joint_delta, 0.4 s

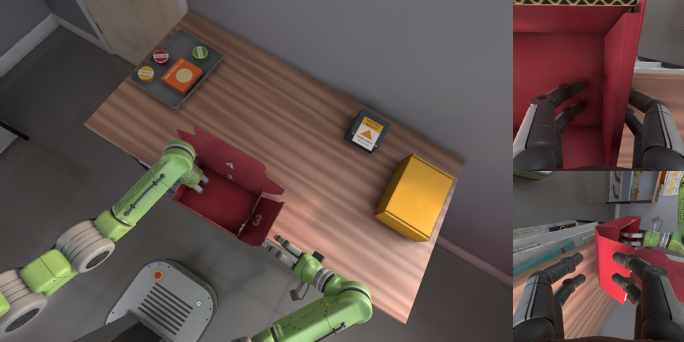R joints 33 4 66 25 119 -152 -42, 518 -257 92, 10 83 -55, -2 55 83, 42, tips 19 -30 147, 18 29 147, -18 29 147, -18 -29 147. L joints -12 3 60 43 46 -132 -28, 557 101 18, 3 3 -100, -3 100 3, 38, tips 18 27 146, 18 -27 146, -18 -28 147, -18 28 147. Torso joints 685. Base. Camera 422 -170 947, 29 11 -95, 53 -84 7

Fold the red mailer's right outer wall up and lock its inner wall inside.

R473488456532476557459501t500499500i500501500m500501500r500499500 L496497492504488509498515t500500500i500486503m500500500r500500500 B500500500
